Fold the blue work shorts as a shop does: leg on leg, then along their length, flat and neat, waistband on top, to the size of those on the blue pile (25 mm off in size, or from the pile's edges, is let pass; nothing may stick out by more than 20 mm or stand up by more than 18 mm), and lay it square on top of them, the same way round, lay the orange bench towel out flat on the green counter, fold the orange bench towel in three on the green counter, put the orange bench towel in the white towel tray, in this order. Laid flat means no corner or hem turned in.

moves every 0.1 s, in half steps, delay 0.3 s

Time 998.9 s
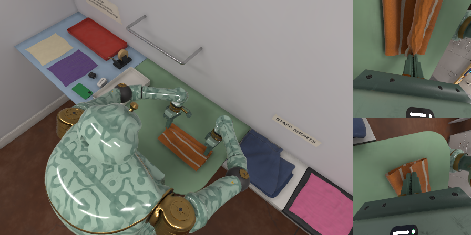C559 R537770354466586462443449436003e553703305 L485770394466586462443449435002e433705405

R512522514497500503500 L512522514494500503500
R509516511 L509516511
R505510507497500500500 L505510507499500501500
R502504504 L503504503
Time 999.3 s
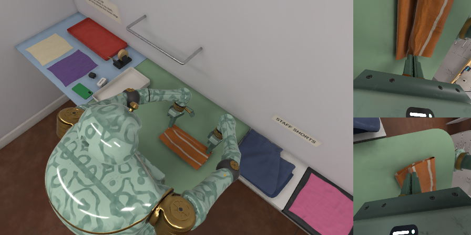C559 R540776357463583459445445437003e545704313 L489776397464583458445445437002e444706398

hold
hold
hold
hold
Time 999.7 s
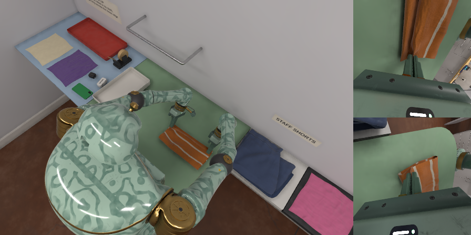C559 R541777358463583458445444438003e541704317 L490777398463583458446444438002e447705395

L497500497
R499500499 L496500496
R499500499499500501500 L494500495
R499502499 L493502493499500501500
R499502499499500501500 L490502493497500503500
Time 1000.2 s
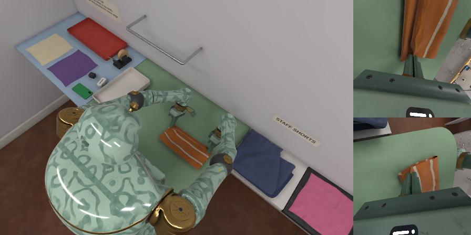C559 R541777358463583458445444438003e542704317 L489777398463583458445444438002e446706396

R499502499499500501500 L490502491
R499500499499498501500 L490502491499500501500
R499500499499498501500 L491502492499500501500
R499500499499500501500 L491500495499500501500
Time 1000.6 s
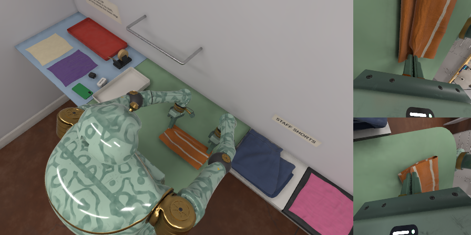C559 R541778358462582457446443439003e540704319 L488778396462582457446443438002e444707397

L494500497
L497500497
hold
hold
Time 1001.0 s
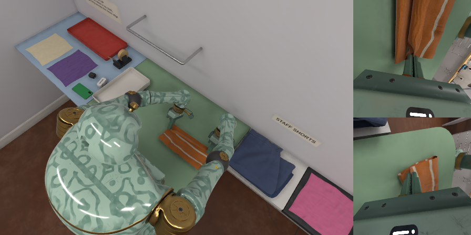C559 R540778358461581456447441439003e538704320 L486778395462581456447442439002e443707397

hold
R500500500500500500517 L500500500500500500518
hold
hold
hold
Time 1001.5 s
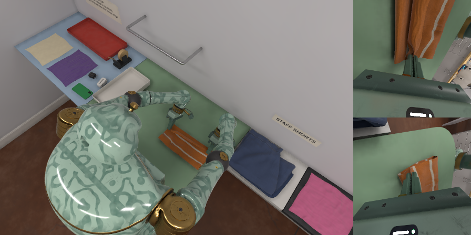C559 R541778358461581456447441439007e538704320 L486778395462581456447442439002e443708397

R500498500 L500498503
R503498503503500497500 L503498506503500497500
R506496505505500494500 L508496510507500495500
R509494508508500491500 L512492514510500492500
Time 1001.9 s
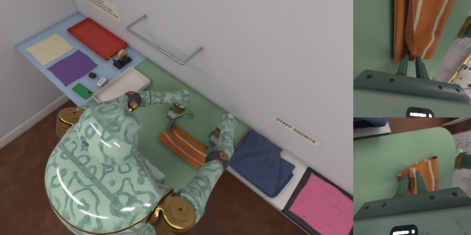C559 R541778358461581456447441439020e538704320 L486778395461581456447441439020e443707397

R510492512511500491500 L516490518511500491500
R512490516512500490500 L518490522512500490500
R515490516512500490500 L521490524514500488500
R516490518512500490500 L524488527512500490500
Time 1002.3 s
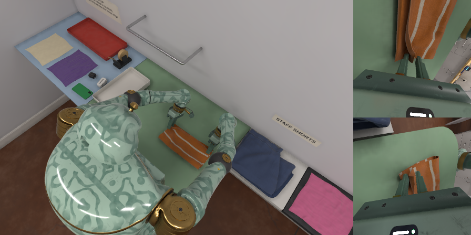C559 R542777360466585460444447436020e543704316 L488777398465585460444447436020e442706399

R515488519512500490500 L522488526512500490500
R515488516512500490500 L521488522512500490500
R510484512512500490500 L516484518512500490500
R507480507514502488500 L512480514514500488500
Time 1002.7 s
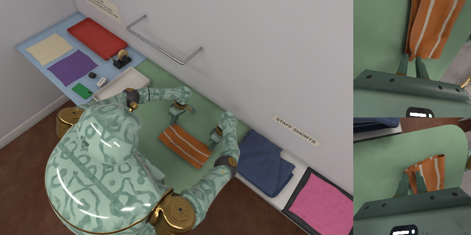C559 R546775364473591468440458432020e547702313 L493775403472591468441458432020e441704400

R504478504514500488500 L508478510514500488500
R503476503512500490500 L505476507512500490500
R500478503510500492500 L502476504511500491500
R500482500507500495500 L500482503508500494500
